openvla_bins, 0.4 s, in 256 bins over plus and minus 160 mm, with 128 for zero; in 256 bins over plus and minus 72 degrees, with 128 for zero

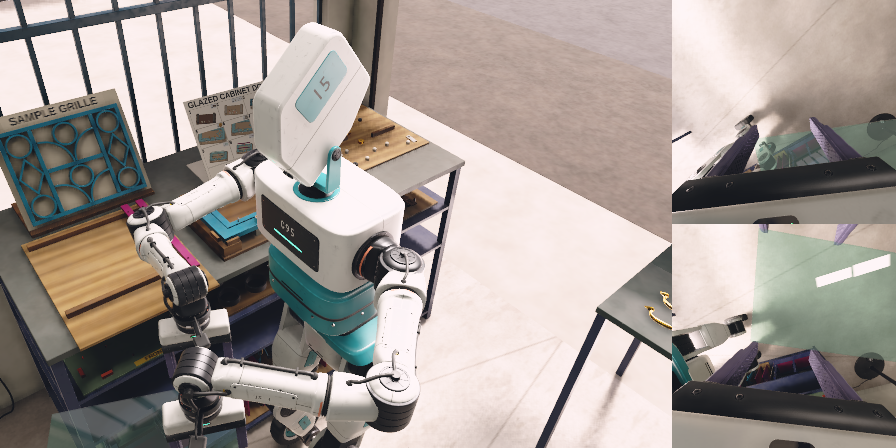R -274 318 1194, -2 80 60, -97 14 -22, 95. L -224 426 1049, -4 77 64, -97 14 -22, 95. Base. Camera 1123, 4 -79 -61

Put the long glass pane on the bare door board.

128 128 128 128 128 128 190 128 128 128 128 128 128 189 143 128 128
